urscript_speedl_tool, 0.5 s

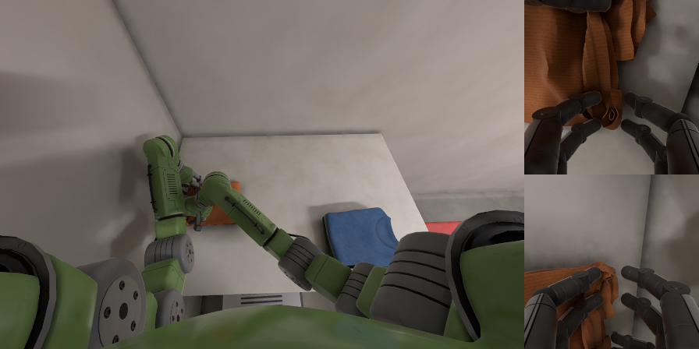R -281 691 243, -60 80 -8, -79 -60 -10, 22, tips 18 -19 147, 18 19 147, -18 19 147, -18 -19 147. L -296 704 371, 4 100 1, -99 4 -12, 24, tips 18 21 147, 18 -20 147, -18 -20 147, -18 20 147. Base. Head -3 58. Camera 742, 0 85 53, 100 0 0

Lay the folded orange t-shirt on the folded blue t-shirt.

speedl(in_tool([-0.002, 0.031, 0.014, 0.00, 0.00, 0.00]), a=5) # right
rq_move(199) # right
set_thumb([0.000, -0.010, 0.001]) # right
set_index([0.000, 0.009, -0.001]) # right
set_middle([0.000, 0.007, -0.001]) # right
set_ring([0.000, -0.008, 0.000]) # right
speedl(in_tool([0.000, 0.024, -0.005, -0.05, 0.00, 0.00]), a=5) # left
rq_move(199) # left
set_thumb([0.000, 0.006, 0.001]) # left
set_index([0.000, -0.004, 0.000]) # left
set_middle([0.000, -0.005, 0.000]) # left
set_ring([0.000, 0.005, 0.000]) # left
set_base([0.000, 0.000, 0.000])
set_head([0.00, 0.00])
